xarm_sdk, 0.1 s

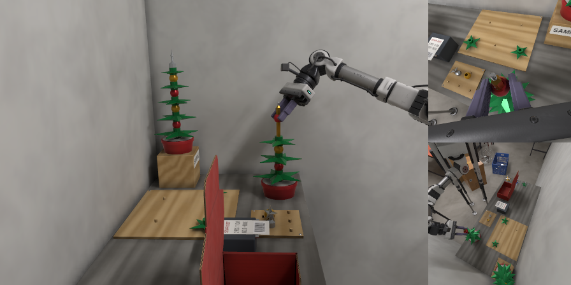R 826 -119 255, 21 68 -70, 95 -30 0, 29. Base. Camera -64 919 512, 74 -63 -24, -66 -75 -4
arm.set_servo_cartesian([826.4, -118.8, 255.2, -179.9, -45.2, 72.4])
arm.set_gripper_position(224)
base.move(0.0, 0.0, 0.0)

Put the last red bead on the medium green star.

arm.set_servo_cartesian([826.4, -118.8, 224.5, -179.9, -45.3, 72.4])
arm.set_gripper_position(152)
base.move(0.0, -0.1, 0.0)
